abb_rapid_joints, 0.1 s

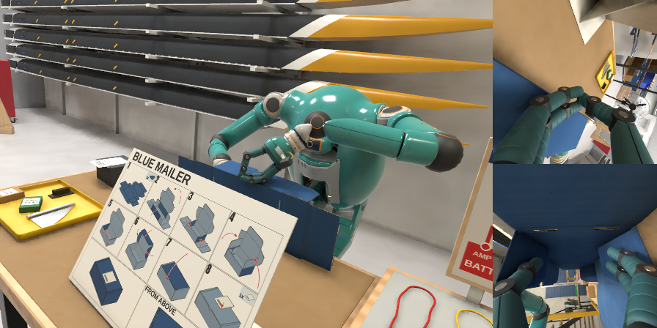R joints 31 53 -28 120 -144 8 12, 519 -94 86, 68 73 -6, -5 -3 -100, 96, tips 0 -58 146, 12 56 147, -12 55 147. L joints 96 60 -61 110 -111 51 34, 582 12 173, 47 -57 -68, 51 -45 73, 0, tips 0 12 143, 12 4 143, -12 6 141. Torso joints 401. Base. Camera 1250 510 465, -77 -57 -29, -62 78 10
T_ROB_R: MoveAbsJ [31.3,52.7,-27.6,119.6,-144.1,7.5,12.2], vmax, fine, tool0;
T_ROB_R: g_MoveTo 96.1;
T_ROB_R: Set_thumb [0.0,-57.6,145.6];
T_ROB_R: Set_index [11.5,55.8,146.6];
T_ROB_R: Set_middle [-11.5,55.5,146.7];
T_ROB_L: MoveAbsJ [96.1,60.1,-61.3,110.4,-111.2,51.3,33.5], vmax, fine, tool0;
T_ROB_L: g_MoveTo 0.0;
T_ROB_L: Set_thumb [0.0,11.8,143.3];
T_ROB_L: Set_index [11.5,4.1,142.5];
T_ROB_L: Set_middle [-11.5,5.5,140.8];
Set_torso [400.7];
Set_base [0.0,0.0,0.0];

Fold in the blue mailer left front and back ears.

T_ROB_R: MoveAbsJ [29.9,48.9,-25.9,120.9,-141.3,10.1,6.1], vmax, fine, tool0;
T_ROB_R: g_MoveTo 84.4;
T_ROB_R: Set_thumb [0.0,-49.0,145.6];
T_ROB_R: Set_index [11.5,47.3,146.6];
T_ROB_R: Set_middle [-11.5,47.5,146.7];
T_ROB_L: MoveAbsJ [94.3,59.4,-62.2,110.5,-113.5,49.9,34.5], vmax, fine, tool0;
T_ROB_L: g_MoveTo 1.3;
T_ROB_L: Set_thumb [0.0,11.4,143.2];
T_ROB_L: Set_index [11.5,-5.5,146.5];
T_ROB_L: Set_middle [-11.5,-8.5,145.9];
Set_torso [399.7];
